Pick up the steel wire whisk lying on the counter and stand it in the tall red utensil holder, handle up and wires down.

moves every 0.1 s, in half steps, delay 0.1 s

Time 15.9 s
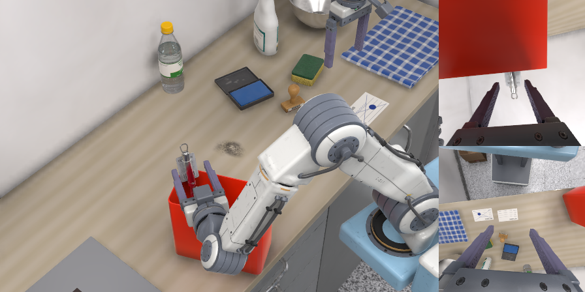C547 R561728526500600500420500439080e632667505 L478749466473518595404505472055e538679423

L524450415
L527442414
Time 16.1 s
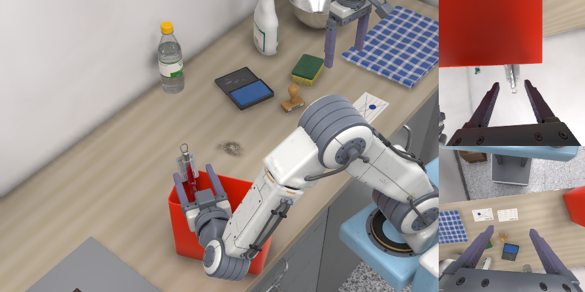C547 R561728526500600500420500439080e632667505 L480746461473518595404505472055e540678421

L525438420
L520446435
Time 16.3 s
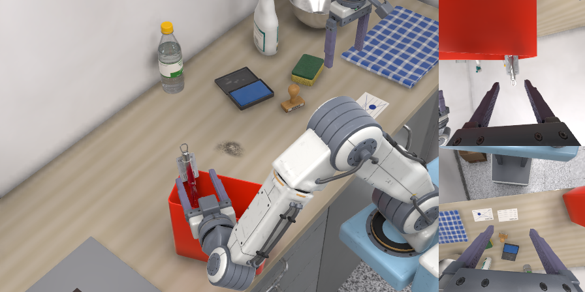C547 R561728526500600500420500439080e632667505 L482742454473518595404505472055e543677419

L514458454
L508474473
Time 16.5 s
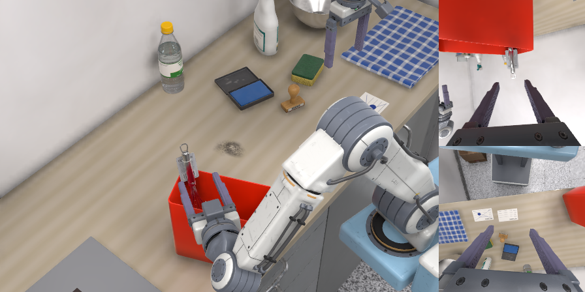C547 R561728526500600500420500439080e632667505 L484737448473518595404505472055e546676417

hold
hold
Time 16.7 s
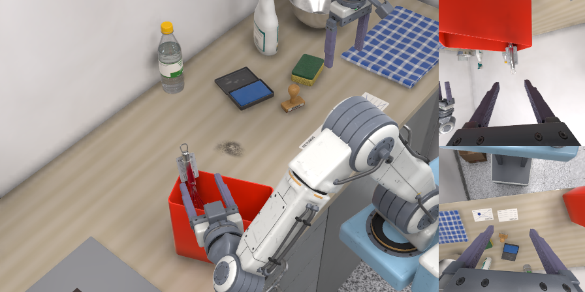C547 R561728526500600500420500439080e632667505 L484734445473518595404505472055e548675417

hold
hold
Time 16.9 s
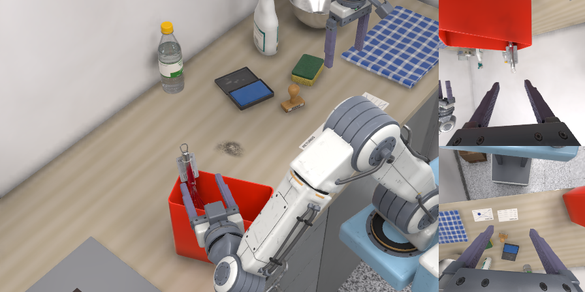C547 R561728526500600500420500439080e632667505 L485734445473518595404505472055e548675417

hold
hold
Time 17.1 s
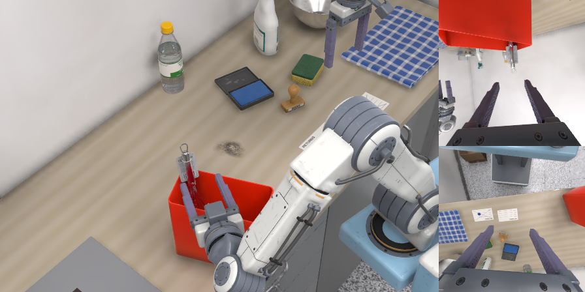C547 R561728526500600500420500439080e632667505 L485734445473518595404505472055e548675417

hold
hold
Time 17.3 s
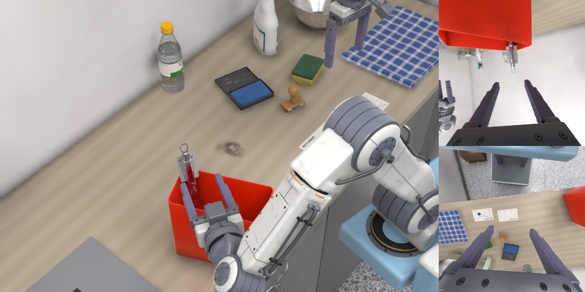C547 R561728526500600500420500439080e632667505 L485734445473518595404505472055e548675417

hold
hold
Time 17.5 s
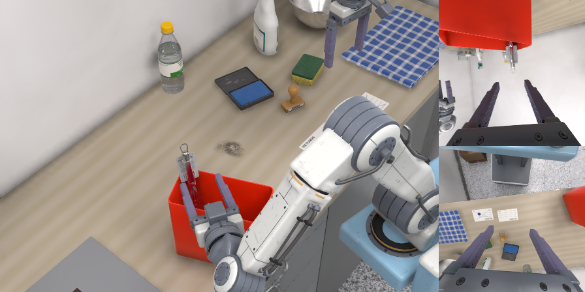C547 R561728526500600500420500439080e632667505 L485734445473518595404505472055e548675417

done
